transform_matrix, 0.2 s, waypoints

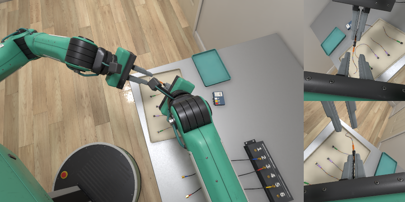R 599 -120 166, 37 59 -72, 86 8 51, 4. L 575 -50 190, 49 -59 -65, -83 -9 -54, 20. Camera 401 -262 685, 23 27 -93, 65 -76 -6
right matrix: -0.358 0.856 0.373 0.599 0.806 0.082 0.586 -0.120 0.471 0.511 -0.719 0.166; gripper: 0.004
left matrix: -0.261 -0.834 0.486 0.575 -0.804 -0.091 -0.587 -0.050 0.534 -0.544 -0.647 0.190; gripper: 0.020

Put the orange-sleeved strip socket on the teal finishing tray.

right matrix: -0.301 0.866 0.399 0.626 0.795 -0.003 0.606 -0.131 0.526 0.499 -0.688 0.171; gripper: 0.000
left matrix: -0.274 -0.821 0.501 0.559 -0.785 -0.111 -0.610 -0.034 0.556 -0.560 -0.614 0.213
